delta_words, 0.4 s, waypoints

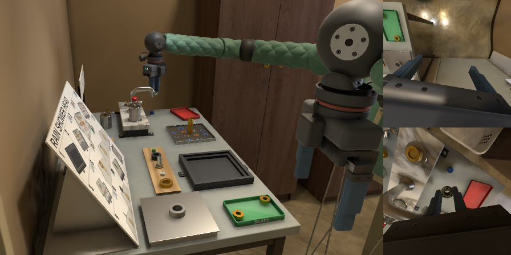R -147 372 1315, -1 100 0, 50 0 87, 26. L 193 239 362, 0 100 0, 9 0 -100, 110. Base. Camera 493, 2 38 92, 100 -5 0

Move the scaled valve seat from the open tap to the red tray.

R right 140 down 43 away 6 tipaway 0 close 25 L right 0 B500500500
